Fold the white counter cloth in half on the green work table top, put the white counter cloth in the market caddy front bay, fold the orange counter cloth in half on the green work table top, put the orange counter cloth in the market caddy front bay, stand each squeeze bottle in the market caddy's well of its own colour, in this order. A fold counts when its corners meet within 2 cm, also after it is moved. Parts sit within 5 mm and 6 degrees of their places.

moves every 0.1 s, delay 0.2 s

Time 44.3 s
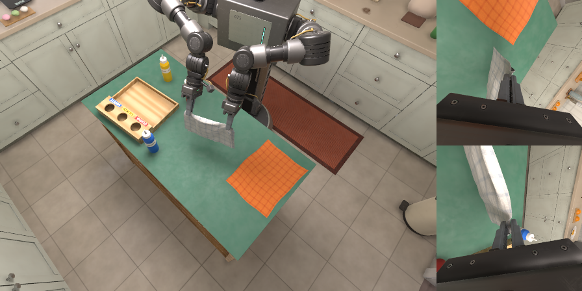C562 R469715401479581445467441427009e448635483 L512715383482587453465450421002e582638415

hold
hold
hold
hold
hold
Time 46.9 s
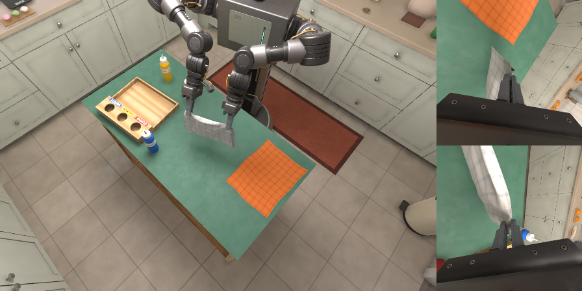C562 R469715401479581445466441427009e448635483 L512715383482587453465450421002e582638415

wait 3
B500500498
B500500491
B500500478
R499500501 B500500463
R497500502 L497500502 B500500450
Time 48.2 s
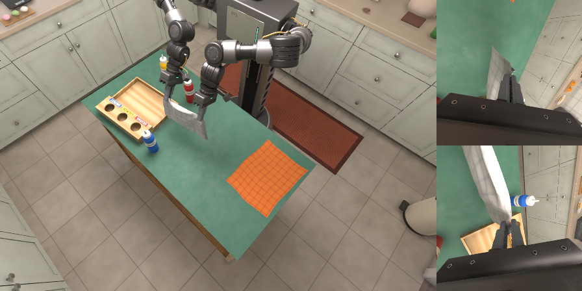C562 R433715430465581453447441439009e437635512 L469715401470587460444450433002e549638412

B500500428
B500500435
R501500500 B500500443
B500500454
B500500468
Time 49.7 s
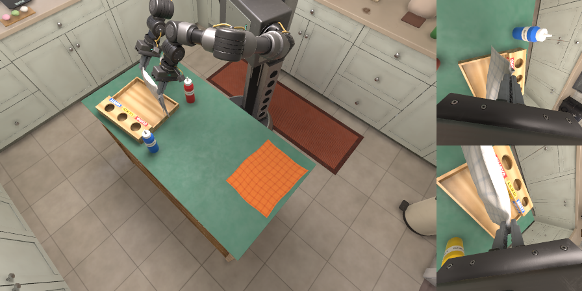C562 R407715469453581465432441456009e434635549 L433715430460587470428450452002e510638420

R476503495498495503500 L484503500499495502500
R463505493496492505500 L474505501498492503500
R455507492495490506500 L468506501497490504500
R452507491494489507500 L466505501496490504500
R452506490494489507500 L467505501497490504500
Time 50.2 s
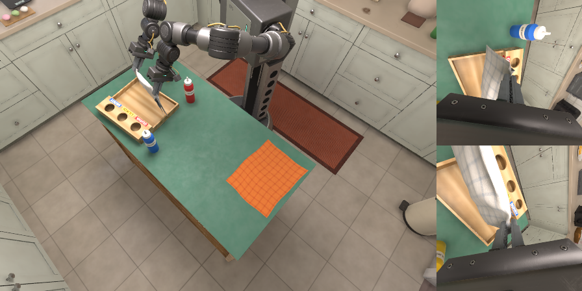C562 R393717466452576457441435452009e428641553 L424717430460584464435446446002e502641427

R453505490495489507500 L468505500497489505500
R456505491495490507500 L470505500497490505500
R463504492496492506500e488526507 L475504501497492504500
R473503495497494504500 L482502500498494502500
R486501497 L491501500
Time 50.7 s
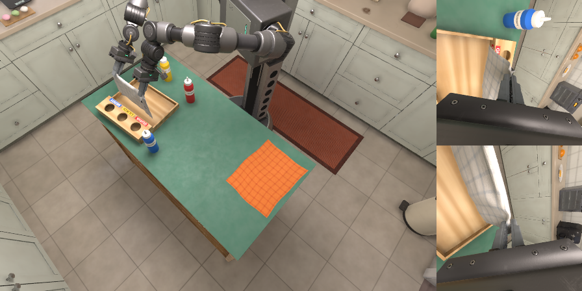C562 R368720461453566441458425449009e421654558 L406720431462579452450439438002e489650443

R497499499499499501500
L502499499500500501500
hold
hold
R499501501
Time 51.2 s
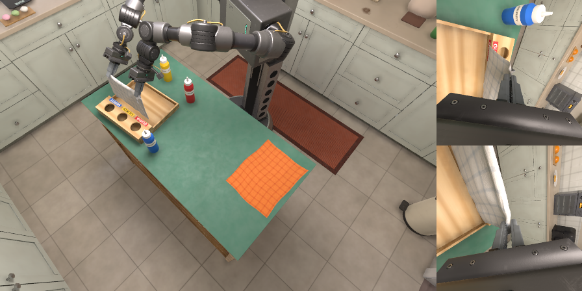C562 R367720460453564439461423449009e419657559 L405720430462579451452438438002e487652446

hold
R500500500 L500499500
R500500500 L500499499
hold
hold
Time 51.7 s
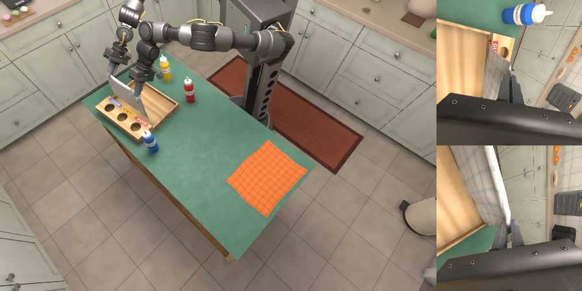C562 R366720460453564439460423449009e419657558 L405720430462579451452438438002e487652446

hold
L500500500
hold
hold
hold
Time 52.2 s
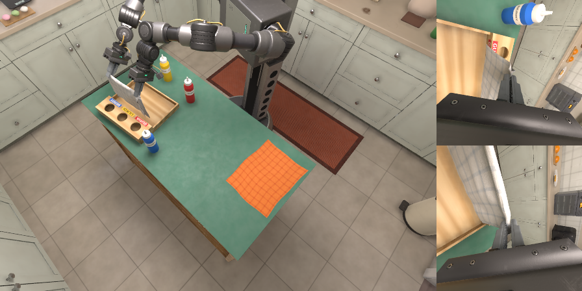C562 R366720460453564439460423449009e419657559 L405720430462579451452438438002e487652446

hold
hold
hold
hold
hold
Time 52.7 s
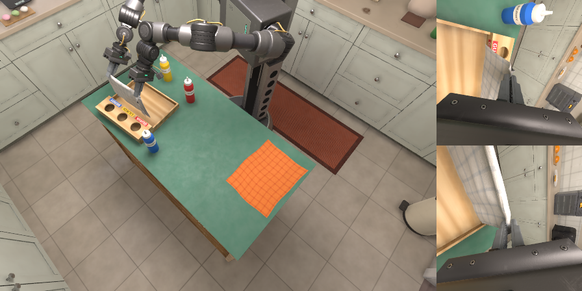C562 R366720460453564439460423449009e419657559 L405720430462579451452438438002e487652446

R499509495 L500510496
R499519490500499500500 L500520491500499500500
R499528487501499500500 L500528489
R500530489502499499500 L501531491502499499500e496515495
R507530502507499496500 L508531503505499496500
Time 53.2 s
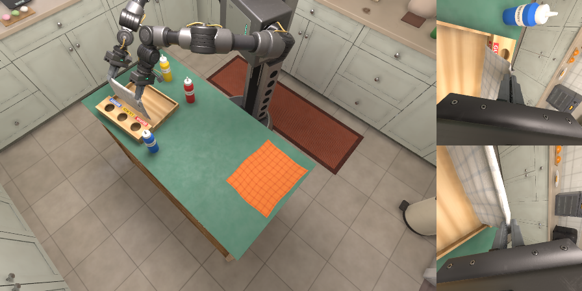C562 R366729456454565440461424448009e419662554 L405729427463579451452439437002e486656444

R515529516511500492500 L515529516508500494500
R518528524514500489500 L519528524509500493500
R519529525515500489500 L519528525510500493500
R518529523514500489500 L518529524510500493500
R518530523514500490500 L518529523509500493500
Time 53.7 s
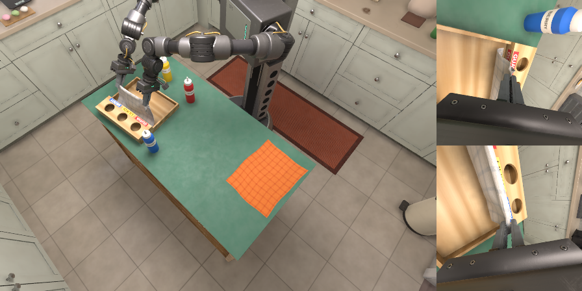C562 R373745465466583455451444434009e420665550 L413744436472589464447454429002e485663441

R517528523513500491500 L518529523508500493500
R518527523511500491500 L518528523508500493500
R517527522510500492500 L517527522508500494500
R516528522510500493500 L516527522507500495500
R515525520509500494500 L515525520506500496500e498512500
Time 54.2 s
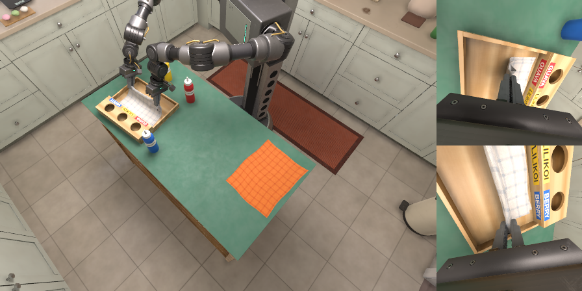C562 R381758476479594472444465425009e421668547 L421758447482595476443470424002e484671439

R514520518507500495500e497513502 L514520518505500497500
R512514516505500496500 L512514515503500498500
R509510513 L510510512502500498500
R505505506501500499500 L505505507
R502502502 L502502503
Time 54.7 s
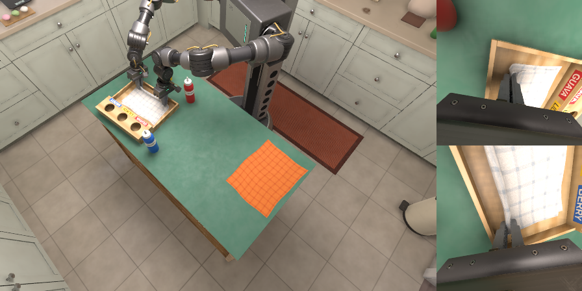C562 R388768485487598483442478422009e420673549 L428768456487598483441479422002e484676439

hold
hold
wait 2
R500499500
hold
hold
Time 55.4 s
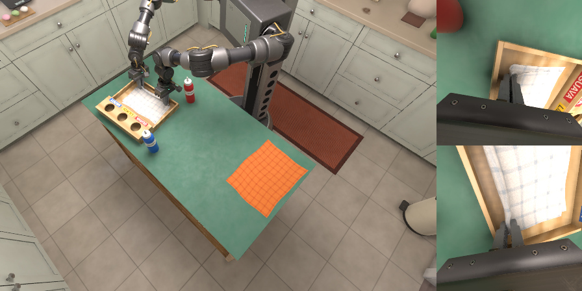C562 R388768485487598483442479422009e420673549 L428768456487598483441479422002e484676439

R500499500
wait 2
R500499498500500500510 L499499498500500500510
R499498497 L498498497500500500518
R498498497 L498498497
R498497497 L498497497
R498490497 L498490497
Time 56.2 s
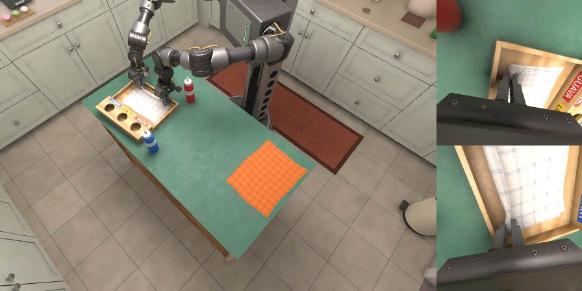C562 R388767484487598483441479422019e420673548 L427768455487598483441479422020e484676439

R498481497 L498482497
R498475497 L498475497
R498473497 L498472496500501500506e503477501
R498472497 L500475493501504499500
R499473498 L502480489503510498519
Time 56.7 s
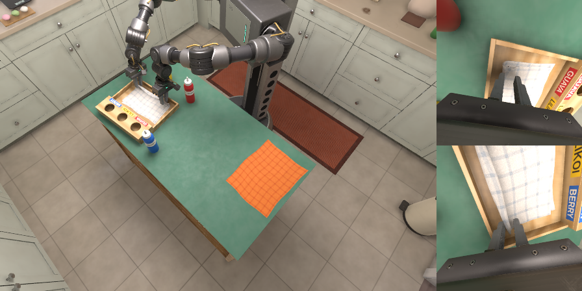C562 R387759483487598483441479422019e421667547 L426760454487598483441479422020e485669439

R499477498 L506489482505518497500
R500480498 L509496478507524496500
R500485499 L509499479506523497500
R500489500 L507499486505517498500
R500494501 L504500494503509499500
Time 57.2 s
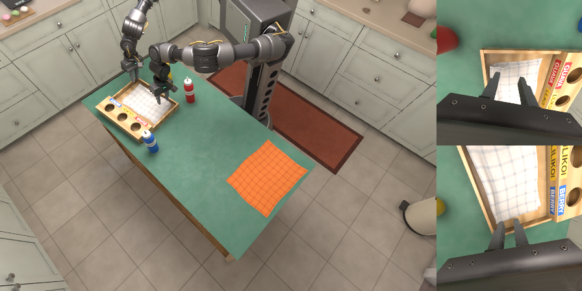C562 R386746482487598483442479422019e423660547 L429753445489599496419488443039e491664428

hold
hold
hold
hold
L500499500
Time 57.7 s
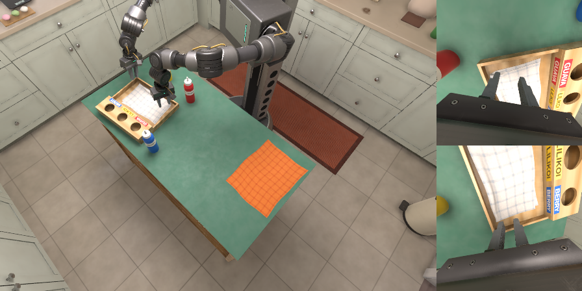C562 R386745482487598483441479422019e423659547 L430753443490599499414491450039e493664426

B499500502
B495500510
B489500522
R502499499 L502499499 B484499534
L504499499500500500500 B478499545
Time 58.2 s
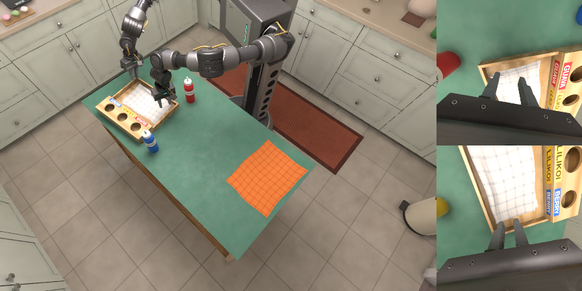C562 R390746477488598483445479419019e425659545 L436753440490599499416491446039e498664425

R504498498 B474499554
L502499500 B470498562
R503499503 L503499502 B466498570
R507495506 B463498574
B461497577
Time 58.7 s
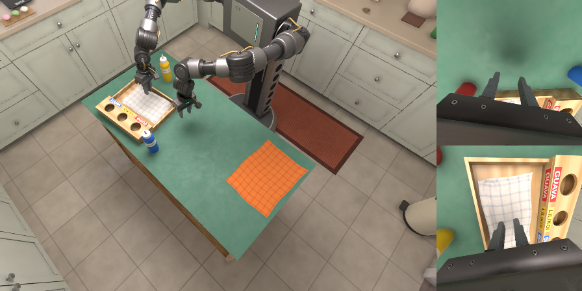C562 R416747452492598481461480410019e438658528 L467754425491600497428492431039e535663424

L507497505 B460497581
R502500502 B460497582
B462497579
B464497576
B466498570
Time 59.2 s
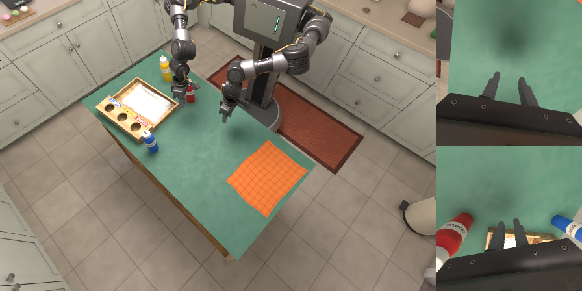C562 R465745431497598479489479403019e462657508 L522752420492599494451491413039e587663436

R500499504 B469498563
L500500503 B472498557
R499501503 B477499546
L498502501 B482499534
R497503502 B488499523
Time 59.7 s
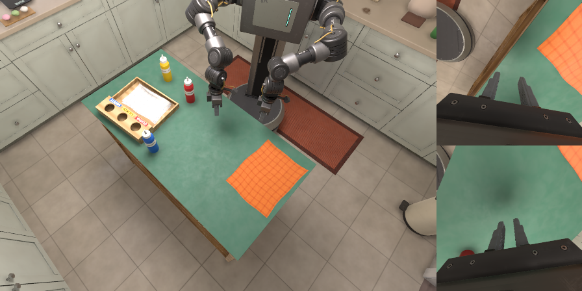C562 R507744423502598479513479403019e485657498 L565752426493599492473491404039e622663456

R497502502 B494500514
R498501503 L499501502 B501500507
L499501501 B508500510
B516500521
R501503500 L502502499 B524500533
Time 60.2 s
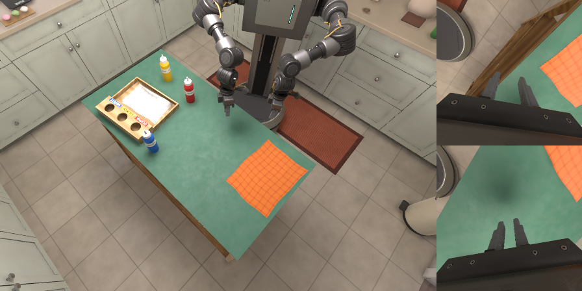C562 R514744421503598479517478404019e489657495 L572752426494599492478491403039e628663460

R503502499 L504502499 B533501544
R503502499 B540502554
R503502500 B547502562
R502502501 L502502501 B552503566
B556504573
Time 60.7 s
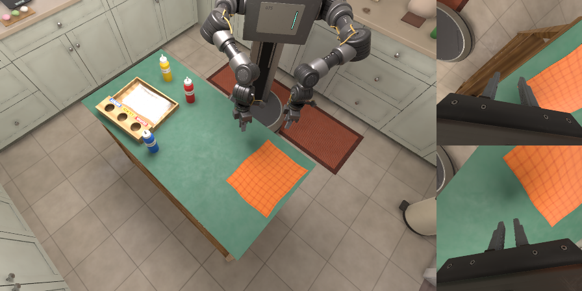C562 R542745390507598480534479409019e503657462 L598752406495599491496491401039e646663451

B558504577
B562505579
R502500503 L503500503 B563505581
B563505581
B561505577
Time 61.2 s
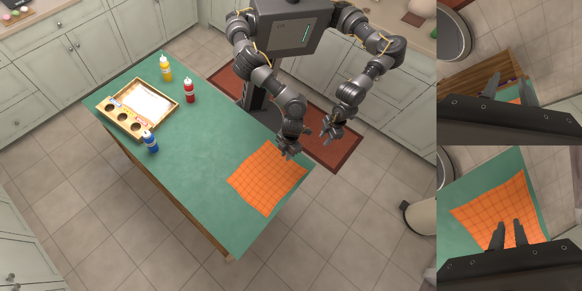C562 R597745353513598483560479422019e538657412 L647752385498600490525491404039e678663442

B560505576
B555504569
B550504563
L500502497 B545503557
L501504496 B539503549
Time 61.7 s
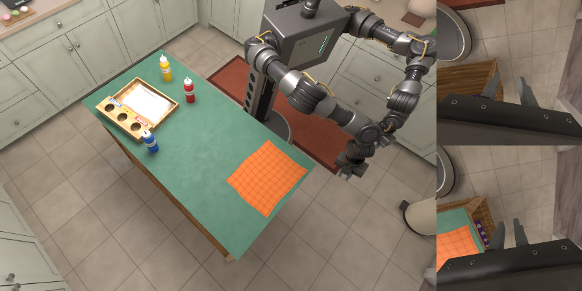C562 R654744337517598487578479441019e585659376 L694752380501599490550491414039e709663442

B532502539
R498496503 L498497502 B523502530
R496495504 B514501518
R494496503
L495497502 B501501498
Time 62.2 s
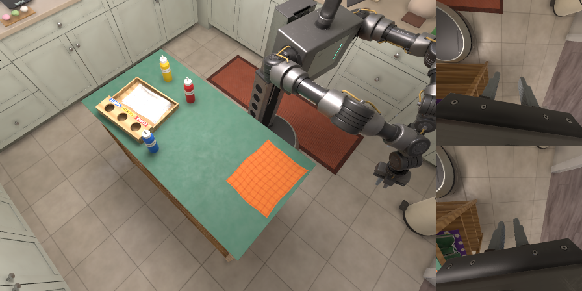C562 R681745332518598489584479450019e611659362 L715753379502600490559491420039e724664444

R497499500 B499501489
B500501480
R500502498 L501502498 B500501469
B501501460
R497499500 B500501449
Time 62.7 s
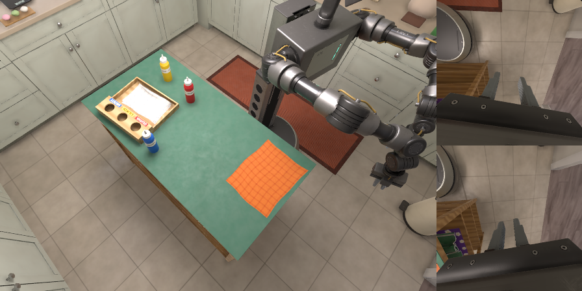C562 R671745328517598488581479445019e604659362 L708753373501599490555491417039e721664437

L497498500 B500501442
R498499500 B500501435
B501501429
L500500499500501500500 B501501425
R499500500 B501501421
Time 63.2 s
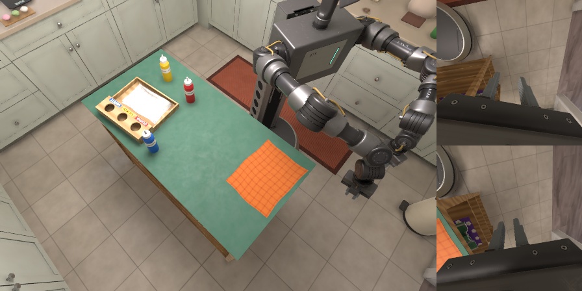C562 R628745317514598484565479427019e575659365 L675753352499599490532491406039e706664413

B500502419
R499499501500501500500 B500502417
L499499501 B500502418
L500500501 B501502419
B501502422
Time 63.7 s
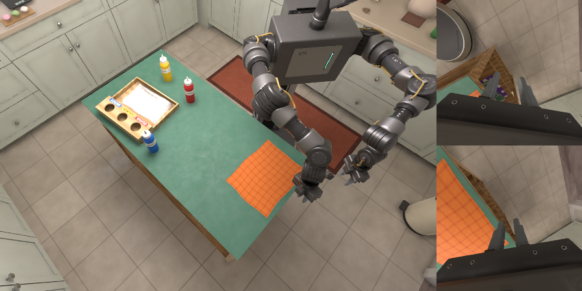C562 R573745318508598481539479411019e538659380 L629752337496599491502491400039e677664386

B501502424
B501502429
L500499501 B502502436
B502502443
B501502450
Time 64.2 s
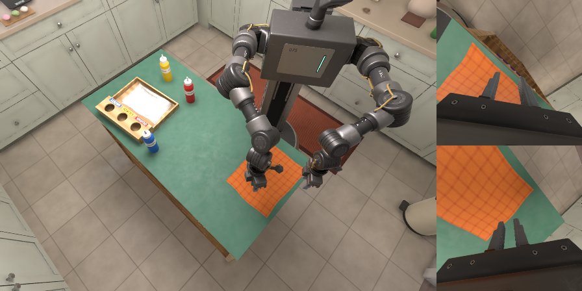C562 R529745332503598479515479403019e510659402 L587753336494600492476491403039e646664371

R502500500 L502500500 B501502459
B501502468
R502500500 B502502478
R501500499500499500500 L501500499 B502502488
R502500498 L502500499500499500500
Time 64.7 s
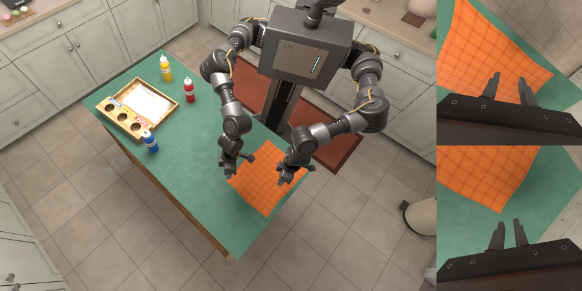C562 R510745343501598479503479402019e499659416 L569752340493599493464491407039e629664366

L502500499
hold
hold
hold
hold
